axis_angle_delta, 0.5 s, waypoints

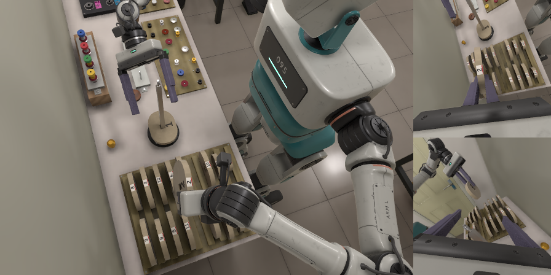R 461 -91 282, 6 91 -41, 78 -30 -55, 123. L 473 188 285, 20 -36 -91, -93 21 -29, 15. Base. Camera 553 338 1057, -23 -33 -92, -92 39 8

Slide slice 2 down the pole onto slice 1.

right position: 2.2 4.9 7.8; rotation: 0.26 0.84 -0.48 14.4
left position: 3.4 -8.7 5.7; rotation: -0.24 -0.84 -0.49 22.4; gripper: 1.1
base: 0.0 0.0 0.0
